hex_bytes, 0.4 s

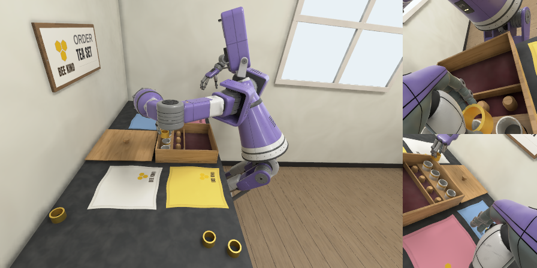R 99 366 1351, 0 100 0, -86 0 -51, 96, tips 15 -12 123, 21 106 124, 4 106 125, -13 107 122. L -150 498 883, 0 100 0, -86 0 -51, 37, tips 15 -20 124, 24 -72 125, 7 -72 125, -10 -43 56. Base. Camera 648, 5 49 87, 100 -10 0

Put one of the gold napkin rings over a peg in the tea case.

8008008008008008000008008008008008008008008008008008008006BC63B81680380AB73C35800800800800800800800800800800800800800800800
